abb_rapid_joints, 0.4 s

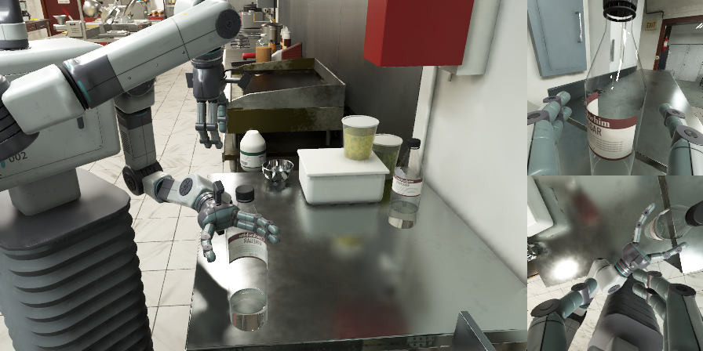R joints 97 -10 -71 64 -88 101 -43, 409 212 367, -5 15 -99, 47 -87 -15, 49, tips 0 -34 145, 12 32 147, -12 32 147. L joints -14 6 -2 119 -134 20 -130, 537 145 184, 95 -31 -5, -31 -95 0, 124, tips 0 71 146, 12 -70 147, -12 -70 147. Torso joints 351. Camera 1015 -336 648, -60 68 -42, 75 66 -1
T_ROB_R: MoveAbsJ [97.3,-9.6,-71.2,63.9,-88.3,100.8,-43.4], vmax, fine, tool0;
T_ROB_R: g_MoveTo 49.2;
T_ROB_R: Set_thumb [0.0,-34.0,145.4];
T_ROB_R: Set_index [11.5,32.3,146.8];
T_ROB_R: Set_middle [-11.5,32.3,146.8];
T_ROB_L: MoveAbsJ [-14.3,6.3,-2.1,119.4,-133.7,20.4,-129.9], vmax, fine, tool0;
T_ROB_L: g_MoveTo 124.3;
T_ROB_L: Set_thumb [0.0,71.2,145.8];
T_ROB_L: Set_index [11.5,-69.9,146.5];
T_ROB_L: Set_middle [-11.5,-70.4,146.8];
Set_torso [350.7];

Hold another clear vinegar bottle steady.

T_ROB_R: MoveAbsJ [104.2,-16.0,-80.0,55.9,-83.6,101.7,-38.5], vmax, fine, tool0;
T_ROB_R: g_MoveTo 50.1;
T_ROB_R: Set_thumb [0.0,-34.1,146.0];
T_ROB_R: Set_index [11.5,33.1,146.9];
T_ROB_R: Set_middle [-11.5,33.1,146.9];
T_ROB_L: MoveAbsJ [-29.1,22.7,3.1,128.1,-120.1,10.7,-129.0], vmax, fine, tool0;
T_ROB_L: g_MoveTo 124.1;
T_ROB_L: Set_thumb [0.0,71.6,145.4];
T_ROB_L: Set_index [11.5,-69.8,146.6];
T_ROB_L: Set_middle [-11.5,-70.3,146.8];
Set_torso [349.9];
